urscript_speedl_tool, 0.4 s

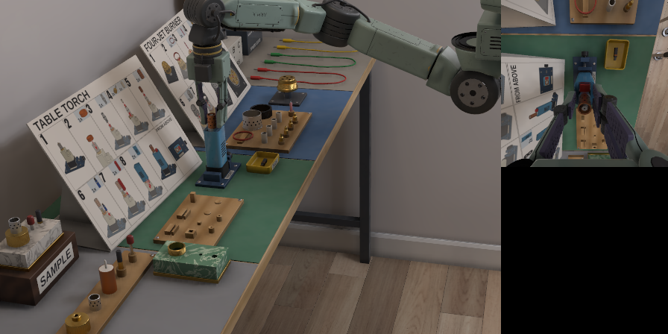R -128 724 1741, 0 100 0, 95 0 -30, 28. Base. Camera 877, -3 44 90, 100 6 0

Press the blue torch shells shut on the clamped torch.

speedl(in_tool([0.000, 0.001, 0.041, 0.00, 0.00, 0.00]), a=5)
rq_move(196)
set_base([0.000, 0.000, 0.000])
